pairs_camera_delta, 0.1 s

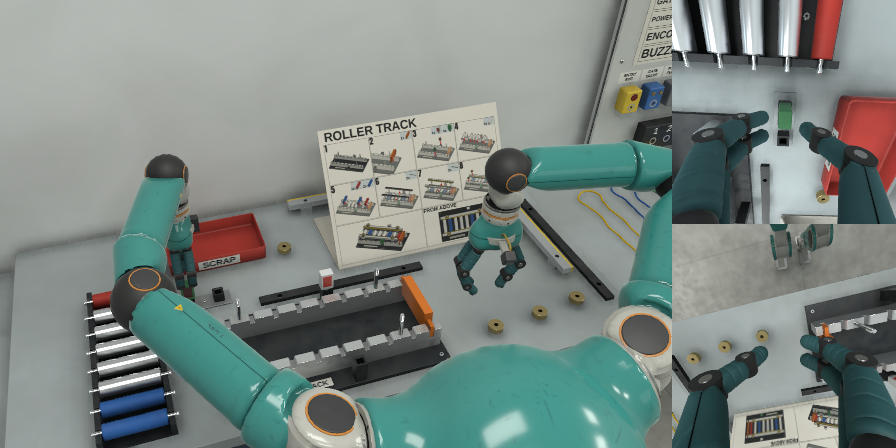R 265 102 1213, -1 79 62, -99 8 -12, 35, tips 0 -26 145, 12 26 146, -12 26 146. L -298 97 1346, -1 78 62, -31 -59 74, 33, tips 0 26 145, 12 -25 147, -12 -25 147. Base. Camera 1003, 0 -78 -62

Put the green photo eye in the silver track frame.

R: position x=+0 y=+0 z=+0 thumb thumb_x=+0 thumb_y=-1 thumb_z=+0 index index_x=+0 index_y=-1 index_z=+0 middle middle_x=+0 middle_y=-1 middle_z=+0 | L: position x=-1 y=+2 z=+2 rotation rx=+0.1 ry=-0.2 rz=+0.2 grip=+1 thumb thumb_x=+0 thumb_y=+0 thumb_z=+0 index index_x=+0 index_y=+0 index_z=+0 middle middle_x=+0 middle_y=+0 middle_z=+0 | base forward=+0 left=+0 turn_left=+0.0
